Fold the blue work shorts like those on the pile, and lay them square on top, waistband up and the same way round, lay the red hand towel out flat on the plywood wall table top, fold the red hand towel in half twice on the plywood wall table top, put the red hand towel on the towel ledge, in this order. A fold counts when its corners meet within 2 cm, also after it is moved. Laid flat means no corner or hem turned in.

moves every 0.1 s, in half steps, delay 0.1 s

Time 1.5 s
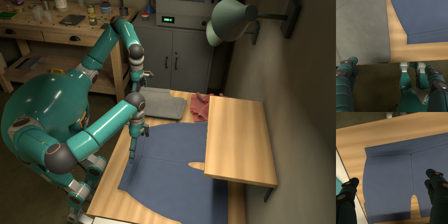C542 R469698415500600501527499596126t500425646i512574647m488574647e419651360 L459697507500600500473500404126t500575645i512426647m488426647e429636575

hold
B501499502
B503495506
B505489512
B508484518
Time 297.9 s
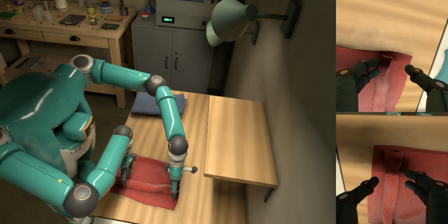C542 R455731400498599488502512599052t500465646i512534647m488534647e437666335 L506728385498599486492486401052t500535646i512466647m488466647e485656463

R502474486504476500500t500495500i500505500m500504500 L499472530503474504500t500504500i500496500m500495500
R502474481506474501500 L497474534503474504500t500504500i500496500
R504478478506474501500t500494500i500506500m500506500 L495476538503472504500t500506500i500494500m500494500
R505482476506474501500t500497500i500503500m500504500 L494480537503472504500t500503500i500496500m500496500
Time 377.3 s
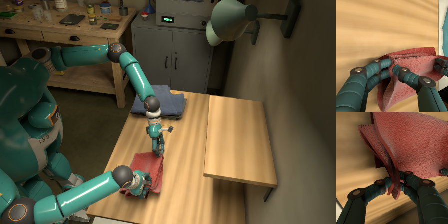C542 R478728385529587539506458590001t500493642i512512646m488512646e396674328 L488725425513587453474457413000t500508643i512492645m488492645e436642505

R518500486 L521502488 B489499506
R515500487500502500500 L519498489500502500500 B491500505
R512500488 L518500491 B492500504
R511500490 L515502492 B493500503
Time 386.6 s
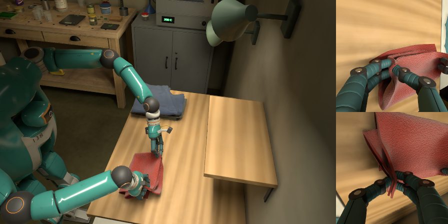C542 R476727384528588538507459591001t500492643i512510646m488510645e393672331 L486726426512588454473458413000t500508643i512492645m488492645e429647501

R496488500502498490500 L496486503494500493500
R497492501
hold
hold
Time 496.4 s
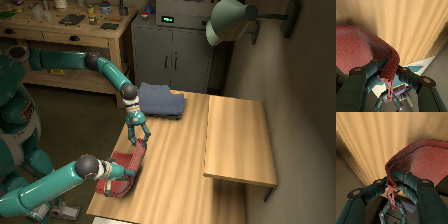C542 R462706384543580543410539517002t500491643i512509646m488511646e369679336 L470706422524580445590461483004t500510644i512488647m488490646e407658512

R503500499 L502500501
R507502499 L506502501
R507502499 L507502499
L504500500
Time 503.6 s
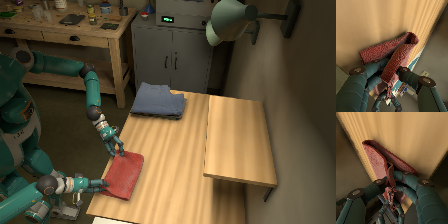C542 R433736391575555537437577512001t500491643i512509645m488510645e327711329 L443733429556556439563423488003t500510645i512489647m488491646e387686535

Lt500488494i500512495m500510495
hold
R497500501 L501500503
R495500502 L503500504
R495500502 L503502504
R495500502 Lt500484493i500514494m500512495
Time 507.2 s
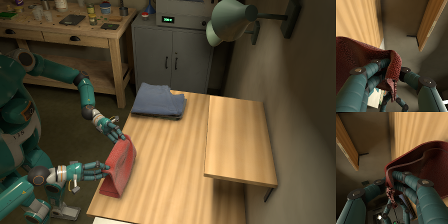C542 R438703390591523533474596505001t500490644i512508645m488510645e326713330 L448703428576504435505400499004t500511645i512489647m488492646e373702535

R492474503496500485500e488508506 L490472502497500483500
R490474502498500486500e488508506 L488474503497500483500
R488478501499500488500e487508505 L488478501497502483500
R488478501499500488500e488506506 L490476502496500485500
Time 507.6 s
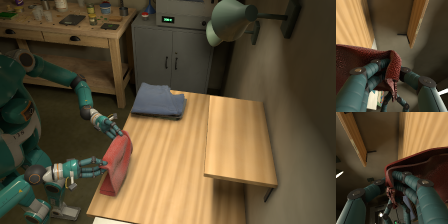C542 R437698390593515533483599503001t500490644i512508645m488509645e324714331 L446698428576495436494400501004t500511645i512489647m488492645e369705535

R490480502498500490500e491506505 L490480502497500488500
R493488501497500492500e491506505 L491484500498500490500
R495492502498500495500 L493490501499500493500
R497494501 L496494500
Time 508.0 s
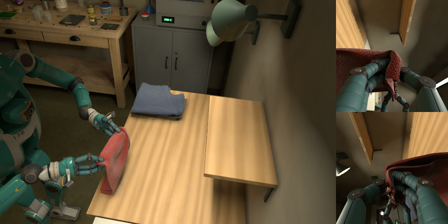C542 R434694390594508533491600501001t500490644i512508645m488509645e322715332 L444693429575486436484401503004t500511645i512490646m488493645e365709534

R498498499501500498500
R500500500
hold
hold
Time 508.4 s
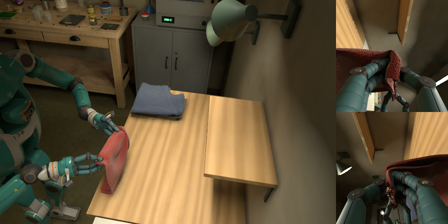C542 R434693390594507533492600501001t500490644i512508645m488509645e322715332 L443692429575485436483402503004t500512645i512490646m488493645e365709534

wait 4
R505504498501500503500 L506504501501500503500
R512510497501500507500 L513510500502500505500
R520518496502500510500 L520518496502500510500t500485492i500512495m500510496
R525522494501500512500 L524522496502500514500t500482491i500515494m500512495
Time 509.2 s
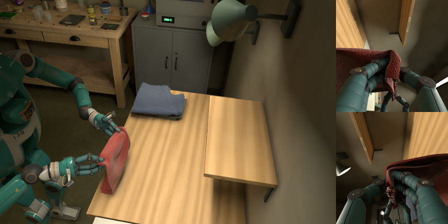C542 R436695390594510533489599502001t500490644i512508645m488509645e324714331 L445694428575488435486401502004t500511645i512490646m488493645e368708533

R522520495503500512500 L523522498502500514500t500479489i500517493m500514494
R520518496503500512500 L521518497504500515500t500482491i500515494m500512495
R518518495502500514500 L520516496503500517500t500486494i500511496m500508497
R518516495502500514500 L519514498504500515500t500485493i500512495m500509496
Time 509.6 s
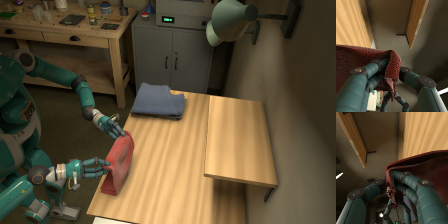C542 R441699389592518533479598504001t500491644i512508645m488509645e329711329 L450698427576498435497400500003t500511645i512490647m488493645e374702534

R518514495502500514500 L516516499504500515500t500486493i500511495
R515512496502500514500 L516514499502500514500m500509496
R515512496503500512500e519490498 L514512498501500516500
R512512497503500512500 L514510498503500517500
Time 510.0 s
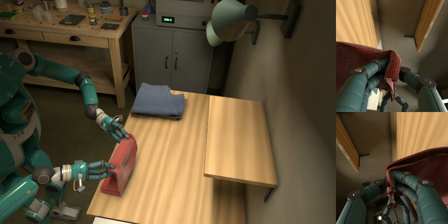C542 R444702389590527534470595505001t500491644i512508645m488510645e333708328 L454702427576506435507400499003t500511645i512489647m488492646e378698534

R511510496502500514500 L512508499504500515500
R510506498503500512500 L509506500502500514500t500485493i500513495m500510496
R507506499504500511500m500480490 L506506501503498512500t500487494i500512495m500509496
R505504498501500507500 L504504500502498510500
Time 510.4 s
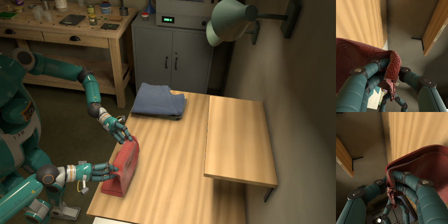C542 R447705388587535535460591508001t500491643i512508645m488510645e338705327 L456704426574518435520402496003t500511645i512489647m488492646e384691534

R503500499500500504500
R500500500 L502500501
hold
hold
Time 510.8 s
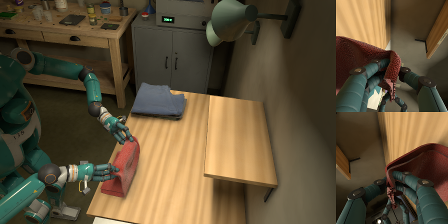C542 R448706388586538535457590508001t500491643i512508645m488510645e339704327 L457705426574520436523403496003t500511645i512489647m488492646e385690534

hold
hold
hold
R501498498
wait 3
R501504498501500503500 L502504501501500503500
R504510497 L504508500502500505500
R505514498502500505500 L506510501502500505500
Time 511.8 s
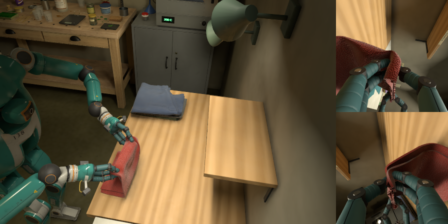C542 R448706388585539535456590508001t500491643i512508645m488510645e339704327 L457705426574522436525403495003t500511645i512489647m488492646e386689534

R506518501501500507500 L505512503501500507500
R504520500502500510500 L505516503502500510500t500484492i500514494m500512495
R502524501501500512500 L504518502501500512500t500481490i500517492m500514493
R499526502502500510500 L501520503503500512500t500478488i500519491m500516492
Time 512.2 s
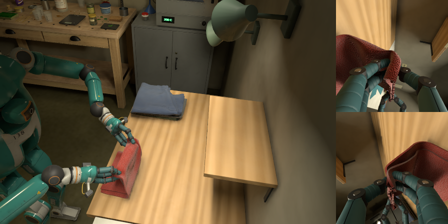C542 R449710388583543535451587509001t500491643i512508645m488510645e340703327 L458708426572527436531405494003t500511645i512489647m488492646e387688533

R495524502503500508500e497508507 L500520504503500512500t500476487i500521490m500518491
R488522503502500505500 L496518503501500512500t500474484i500523488m500520489
R483522503500500504500 L492518503502500514500t500473484i500524488m500521489
R480524504502500505500 L487518505502500514500
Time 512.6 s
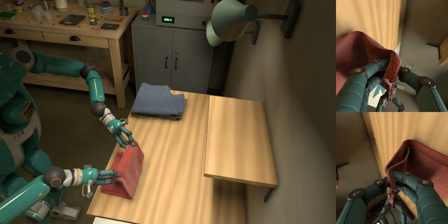C542 R447716389580548536446584510001t500491643i512508645m488510646e339704328 L457714427569536437541409492002t500510644i512489647m488492646e389684534

R480522504502500505500 L484518506503500512500
R482522505500500504500 L483520508503500512500
R482522505500500504500 L483518508501500512500t500473484
R482522505 L481522507502500510500
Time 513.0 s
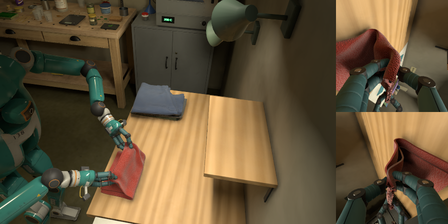C542 R443721390579550536443582510001t500491643i512508645m488510646e337706328 L454717428565543437548413491002t500509644i512489647m488492646e389682534

R483522503502500505500 L482524505502500510500
R483524503 L482524505500500509500
R485522504501500503500 L481524507500500509500
R485522504500500504500 L481526507502500510500i500525487
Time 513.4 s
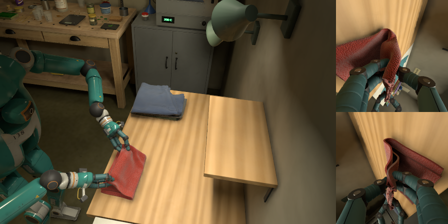C542 R440726391577552537441580511001t500491643i512508645m488510646e334707328 L450722428562547438554416490002t500509644i512488647m488492646e389682535

R486524502 L484526506502500510500
R487526500501500503500e484512506 L485526504503500508500
R488524501503500504500 L485526504501500507500
R488522501 L488524503501500507500
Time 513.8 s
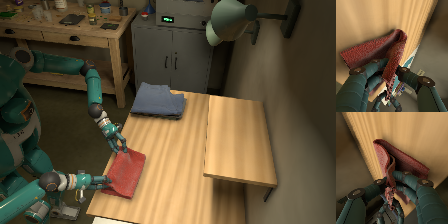C542 R437731392576554537439578511001t500491643i512508645m488510646e331709329 L447728429559552439559420489002t500509644i512488647m488492646e388683536

R490520502501500503500 L490522502501500507500
R493516501 L493516501
R496510500501500503500 L495512502501500503500
R498506499
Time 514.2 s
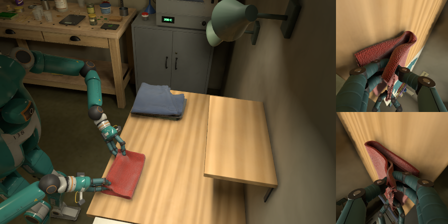C542 R435735392575555537438577511001t500491643i512508645m488510646e329711329 L445733430557555439562423488002t500509644i512488647m488492646e388684536

hold
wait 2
R497498501 L501500503
R496498503 L500500504
R497500505 L501500507
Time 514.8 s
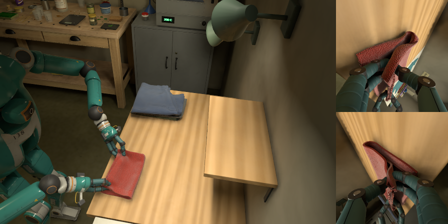C542 R435735392574555537437577512001t500491643i512508645m488510646e329711329 L445733430557555439562423488002t500509644i512488647m488492646e388684536

hold
R499500502
L501500503
hold
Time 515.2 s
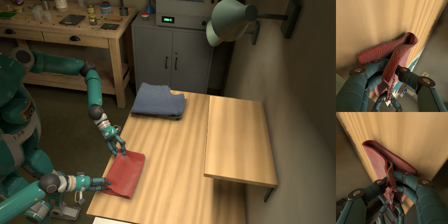C542 R434735393574555537437577512001t500491643i512508645m488510646e329711330 L445733431557555439562423488002t500509644i512488647m488492646e387684536

R498500499
Rt500524486 L501500503499500502500t500474484
R503496499t500517491i500487494m500486493 L504496502t500482489i500518491m500514492
R507492499t500503498i500499499m500497498 L507492499t500495497i500507496m500503498
R506492496t500489502i500511501m500509501 L507492499t500511501i500493499m500489500
R504494497t500491502i500508501m500506500 L504494500t500507502i500496500m500493501
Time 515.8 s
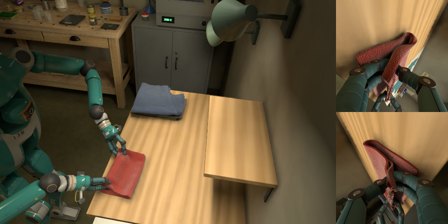C542 R435735393574555537437577512002t500491643i512509645m488511646e330711330 L446732431556556439563423488003t500510644i512488647m488491646e388683536

R504494500t500483502i500516501m500513501 L502494501t500516502i500487500m500485501
R504492500t500493501i500506501m500505500 L503494499t500507501i500495501m500494501
R500494500t500492500i500508500m500508500 L500494500t500509500i500491500m500491500
R495496502t500497500m500504500 L496496500t500502500i500497500m500498500
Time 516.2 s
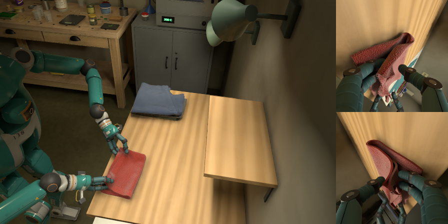C542 R436733393574555537437577512028t500476646i512522647m488522647e331710329 L447731431556556439563423488027t500523646i512479647m488478647e389681536

R492498503t500496500i500505500m500505500 L491496500t500505500i500494500m500495500
R490498502t500496500i500504500m500504500 L491496500
R488496501i500503500 L488496501t500504500i500496500m500496500
R486496502t500497500i500503500m500503500 L486498502i500497500m500497500
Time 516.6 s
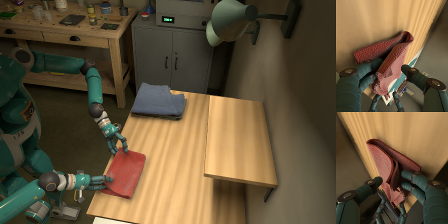C542 R434733393574555537437577512037t500472646i512526646m488527647e330710329 L445730431556556439563423488036t500527646i512474647m488474647e388681537

R483498503e487510505 L483498503t500502500
R482500505i500502500m500502500e484510506 L482498505t500502500i500498500m500498500
R480500504t500499500 L480498504
R480496504 L480498504
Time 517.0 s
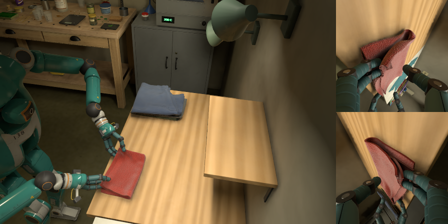C542 R430732394574555537437577512043t500470646i512529646m488530647e326712329 L441729432556556439563423488043t500530646i512471647m488471647e386682539

R478502505 L476502504
R478500505 L476498504
R478498505 L479496503
R479498503 L480498504
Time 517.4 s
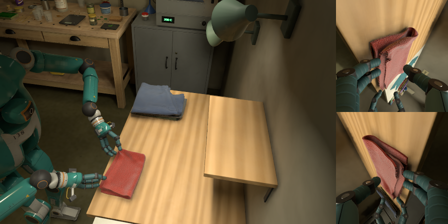C542 R426732394574555537437577512044t500469646i512530646m488530647e324712329 L436729433556556439563423488044t500531646i512470647m488470647e385683540

R480496504 L481498502
R485496504 L484496501
R490498502 L490498502
hold
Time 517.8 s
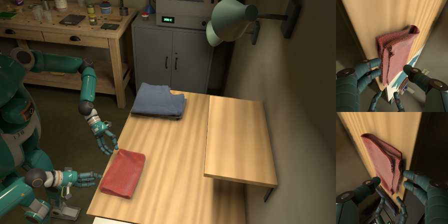C542 R421731395574555537437577512044t500469646i512530646m488530647e320713328 L432728433556556439563423488044t500531646i512470647m488470647e383683542

L500500500
hold
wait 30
R499500497500502504500t500496500i500504500m500504500 L501500503503498504500t500503500i500497500m500496500
R495500496499502511500 L500502504503498508500
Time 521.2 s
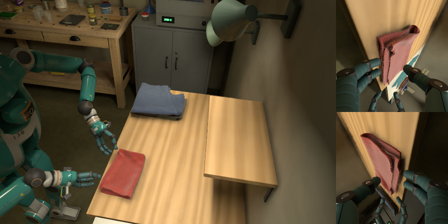C542 R421731395574556537437576512044t500469646i512530646m488530647e321713328 L432729433556556439563424488044t500531646i512470647m488470647e383683542

R493500497499502511500t500494500i500506500m500506500 L500502504504498511500t500507500i500493500m500493500
R493502497501502512500t500496500i500504500m500504500 L498502504503498512500t500503500i500497500m500497500
R495500497501502512500t500493500i500507500m500506500 L499502502504498511500t500507500i500493500m500493500
R495500497501502512500t500496500i500504500m500504500e511498501 L500502500504500511500t500503500i500497500m500497500
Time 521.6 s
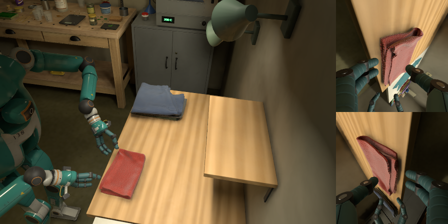C542 R420731395570561536431571513054t500464645i512535646m488535647e322711327 L432729434553561441569429487054t500536646i512465647m488465647e385680542

R495500497501502512500t500494500i500507500m500507500 L500500500504500511500t500507500i500492500m500493500
R495500497499502511500i500504500m500504500 L500500500504498511500t500503500i500496500m500497500
R495502496499502511500t500494500i500506500m500507500 L503502499504498511500t500507500i500492500m500493500
R497506496499500511500t500496500i500503500m500504500 L503506499505498509500t500504500i500496500m500496500
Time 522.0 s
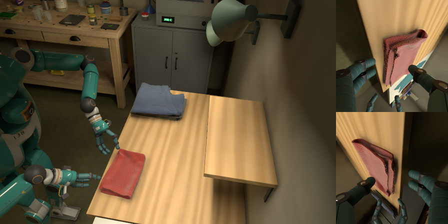C542 R418731394565567535425565514067t500457646i512542647m488542647e326710327 L432730434547568444575436486066t500542646i512459647m488459647e389676540

R500508496498502510500t500494500i500506500m500506500 L504508497505498509500t500507500i500493500m500493500
R498512495498502510500t500496500i500504500 L504510497505498509500t500504500i500496500m500496500
R500514496500502509500t500495500i500506500m500505500 L506512496505498509500t500506500i500494500m500493500
R500518496500502509500 L508514497505498509500m500496500
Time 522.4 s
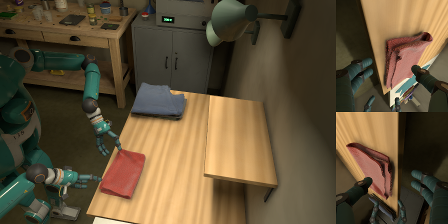C542 R418733393560572534421560514078t500452646i512547647m488547647e327709327 L432731434544572447579440485078t500548646i512453647m488453647e391675538

R502520496500502509500t500495500i500505500m500505500 L509516495503498508500t500506499i500494499m500494499
R503518495498502508500 L509514495503498508500
R502510496499502506500 L505510498t500503500i500497500
hold
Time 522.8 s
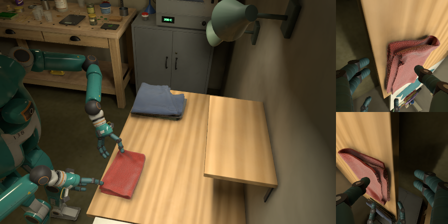C542 R418738392556576533417554515088t500447646i512552647m488552647e329709327 L434735433540577449583447484091t500554645i512447646m488447647e393675535

hold
L500500500
R500500500
R502504501 L500506500
R504508502 L500512500
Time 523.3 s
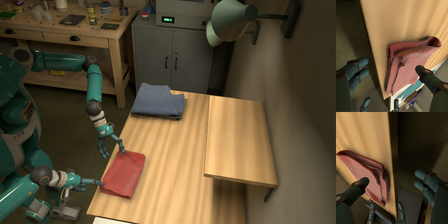C542 R418738392555577533417553516089t500446646i512552647m488553647e329709327 L434735433540577449583447484092t500555646i512446647m488446646e393675534

R503510504 L500514500
R503508504 L500512500
L500508500
R502502501
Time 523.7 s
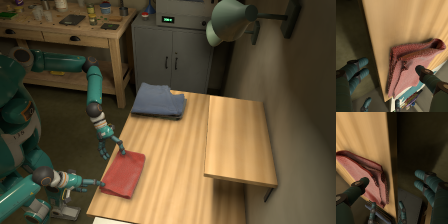C542 R419740392555577532417553516089t500446646i512552647m488553647e330710328 L435738433540577450583447484092t500555646i512446647m488446646e393676534

hold
hold
R500506500 L500506500
R500512500 L500512500
R500514500e492508507 L500516500
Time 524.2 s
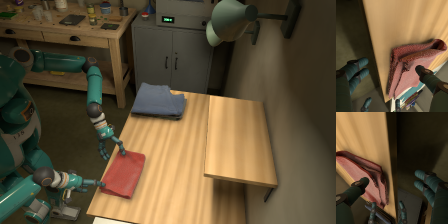C542 R419741392555577533417553516089t500446646i512552647m488553647e329710328 L435739433540577449583447485092t500555646i512446647m488446646e392677534

R500512500 L500516500
R498514499 L497516501
R498514499 L497516501
R500508500
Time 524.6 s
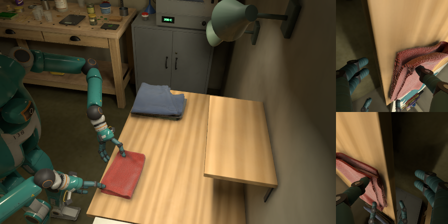C542 R419744392555577533417553516089t500446646i512552647m488553647e328711329 L434742433540577449583447485092t500555646i512446647m488446646e392679533

hold
hold
hold
R500502500 L500504500
hold
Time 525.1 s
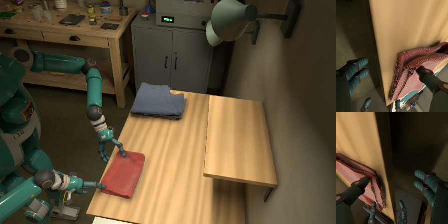C542 R419744392555577533417553516089t500446646i512552647m488553647e328711329 L434743433540576449583446485093t500556646i512446647m488446646e392679533

R500504500 L500506500
R500504500
L500504500502500501500t500499499
Lt500498499
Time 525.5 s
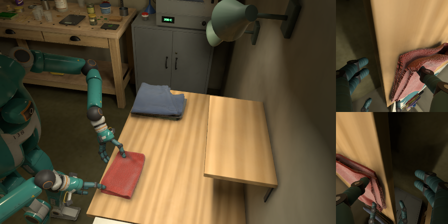C542 R419745392555577533417553516090t500446646i512552647m488553647e328711329 L434744433540577450583446484093t500556645i512446647m488446646e391680533

hold
Lt500497500
hold
R501490498 Lt500497501
R503482499 Lt500496501
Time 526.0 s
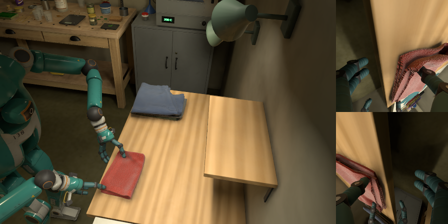C542 R419745392555577533417553516090t500445646i512552647m488553647e328711329 L434744433540577450583446484094t500556644i512446647m488446646e392680533

R506476501t500501499
R510476502t500501500 Lt500496501
R516482503
R522488506t500499500 L500502500t500496501
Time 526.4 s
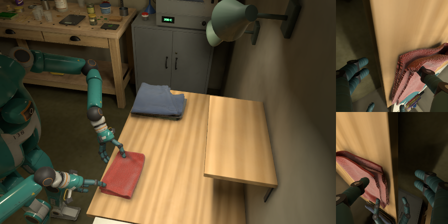C542 R420740393555577532417553516089t500446645i512552647m488553647e330710329 L434744433540577450583446484093t500556645i512446647m488446646e392680533

R526496506
R525504503
R517504501 Lt500496501
hold
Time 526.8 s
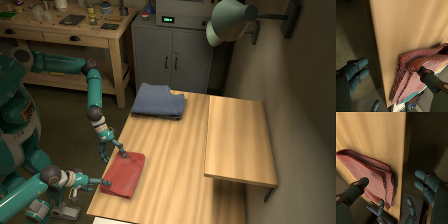C542 R426740394555577533417553516090t500446645i512552647m488553647e335709330 L435744433540577450583446484092t500555646i512446647m488446646e392680533

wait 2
Rt500499501i500502500m500502500
R500500500t500494502i500507501m500507501
Rt500487502i500514501m500514501
Rt500484500i500514501m500518500
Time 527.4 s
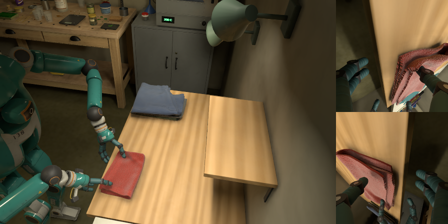C542 R426740394555577533417553516098t500442647i512557647m488557647e335709330 L435744433540577450583446484092t500555646i512446647m488446646e392680533

Rt500486498i500514499 Lt500496500
Rm500508499
Rt500496499i500505499
hold
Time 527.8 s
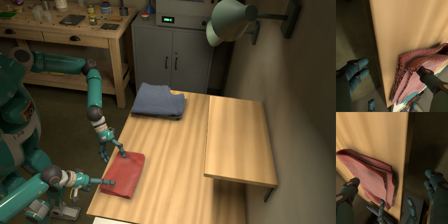C542 R426740394555577533417553516126t500426645i512573647m488574647e335709330 L435744433540577450583446484092t500555646i512446647m488446646e392680533

hold
Rt500506500i500495500m500495500
R501498498i500491500m500490500 Lt500497500
Rt500505500i500495500m500490500
Rt500504500i500496500m500496500
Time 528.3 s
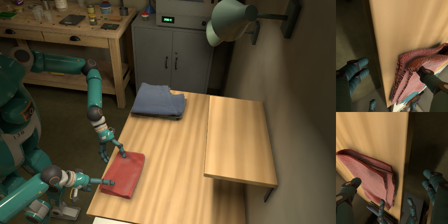C542 R426740393555577533417553516119t500431645i512567647m488567647e335709330 L435744433540577450583446484092t500555645i512446647m488446646e392680533

R502500501i500497500m500498500
Rt500503500e499506506
Rt500501500i500499500m500498500
Rt500508502i500494501m500492501
